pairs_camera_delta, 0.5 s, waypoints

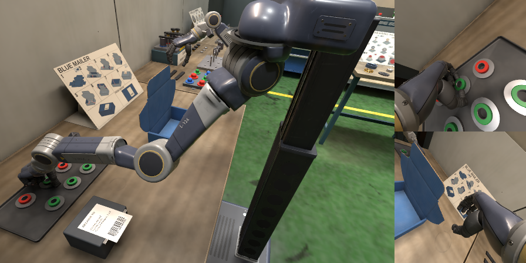R -90 -320 1003, -26 79 55, -94 -8 -33, 42, tips 15 18 124, 21 75 125, 4 76 126, -12 76 122, -28 78 109. L -508 176 737, -8 79 60, 95 25 -21, 16, tips 16 -24 105, 18 -66 106, 6 -43 72, -10 -40 64, -22 -39 58. Base. Camera 1481, 8 -79 -61

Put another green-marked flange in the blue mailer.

R: position x=+0 y=+0 z=+0 rotation rx=+0.2 ry=+0.0 rz=-0.4 grip=+1 thumb thumb_x=+0 thumb_y=+0 thumb_z=+0 middle middle_x=+0 middle_y=+0 middle_z=+0 ring ring_x=+0 ring_y=+0 ring_z=+0 little little_x=+0 little_y=+0 little_z=+0 | L: position x=+1 y=-5 z=-4 rotation rx=+0.0 ry=+0.1 rz=-0.1 grip=-15 thumb thumb_x=+1 thumb_y=-8 thumb_z=-2 index index_x=+1 index_y=+8 index_z=-2 middle middle_x=+0 middle_y=+0 middle_z=-6 ring ring_x=+0 ring_y=+0 ring_z=-5 little little_x=+1 little_y=-1 little_z=-4 | base forward=+1 left=+0 turn_left=+0.0
